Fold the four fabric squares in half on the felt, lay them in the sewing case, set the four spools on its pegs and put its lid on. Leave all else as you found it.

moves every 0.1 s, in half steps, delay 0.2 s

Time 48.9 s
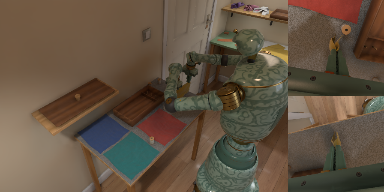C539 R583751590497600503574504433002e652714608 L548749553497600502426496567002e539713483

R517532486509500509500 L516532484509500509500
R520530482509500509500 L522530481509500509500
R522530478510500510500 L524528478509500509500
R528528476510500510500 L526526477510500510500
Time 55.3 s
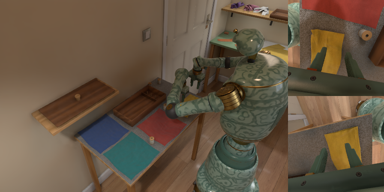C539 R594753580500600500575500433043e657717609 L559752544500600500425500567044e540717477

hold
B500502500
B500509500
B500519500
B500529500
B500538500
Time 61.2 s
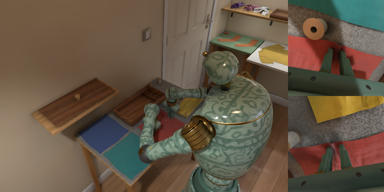C539 R544779525500600500575500434018e614734539 L508778488499600500425499566017e502734416

R502504499500502500494 L502502499499500498494
hold
hold
hold
R500504500500500500496 L501504497500500500497
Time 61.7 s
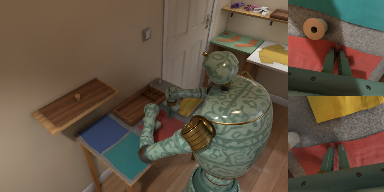C539 R544779525500600500574500433012e614734539 L508778488500600500425500566011e502734416

L501504497500500500497
R502504499 L502502499499500498497
hold
hold
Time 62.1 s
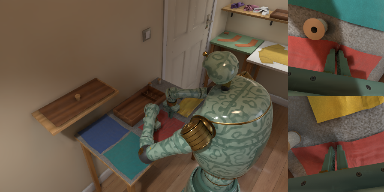C539 R544779525500600500574500433007e614734539 L508778488500600500425500567002e502734416

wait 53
R502488499 L500486500
R500470500 L498470501
R498458501498500501495 L496460502
R498458501e492482514 L498458501
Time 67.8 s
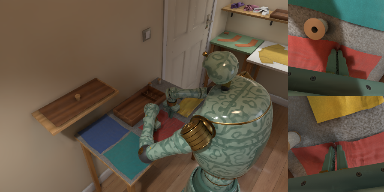C539 R544777525500600500574500433006e613732541 L508776488500600500425500567002e500732417

R499460503e490482515 L496458502
R497458504e489476517 L495458503498500501500
R496458505e486472519 L494460506
R494458506e485470518 L492458507
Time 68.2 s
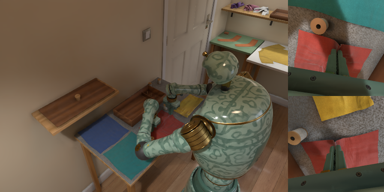C539 R543768526500600500574500433002e612728544 L507767488500600500425500566002e496727419

R490460508e482470517 L490460510
R486458512e480468518 L486458512
R484458516e479468516 L485458515
R482456517e478466514 L482458517
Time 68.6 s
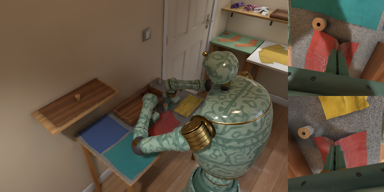C539 R541759527500600500574500433002e608721548 L505758490500600499425500566002e492721422

R480456518e477466513 L480458518
R480460518e478468510 L480460518
R488474511e487480505 L486474512
hold
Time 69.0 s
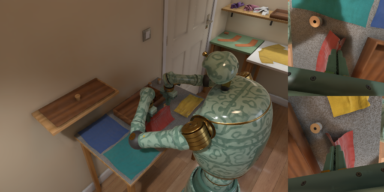C539 R537750531500600500574500433002e603714551 L501749494500600499425500566002e489714426

hold
hold
R500500500
hold
